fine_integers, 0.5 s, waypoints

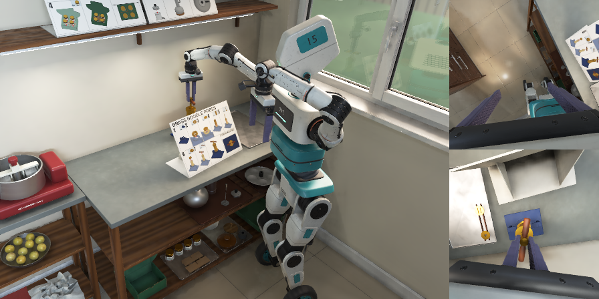R 400 -633 241, 0 0 -100, 100 8 0, 21. L 333 167 452, 0 0 -100, 0 -100 0, 128. Base. Camera 956 1436 1222, -30 -80 -52, -94 33 5
40049,-63317,24076,-21283,-23076,36,2124,33319,16681,45197,31405,9,-16,12800,0,0,0

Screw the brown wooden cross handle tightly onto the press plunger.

40076,-63289,23263,-21402,-23081,-113,0,33253,16769,45192,31405,5,-16,12800,26,-1,0
